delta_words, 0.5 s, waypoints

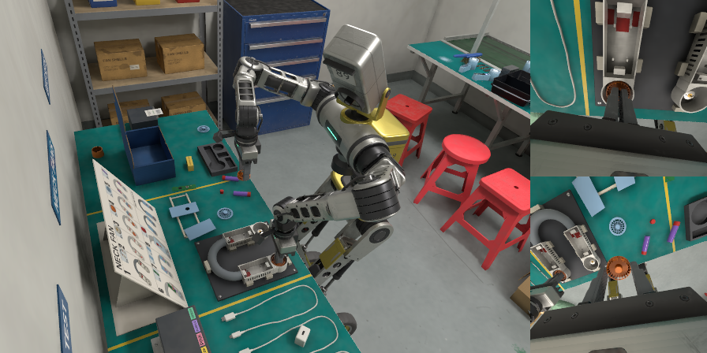R -6 786 934, 0 100 0, -28 0 96, 41. L 115 940 716, 0 100 -1, -28 1 96, 4. Base. Camera 983, 5 65 76, 100 -8 0

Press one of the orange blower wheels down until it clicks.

R right 1 down 4 near 5 tipaway 0 close 3 L right 2 up 28 near 1 tipaway 1 open 3 B500500500
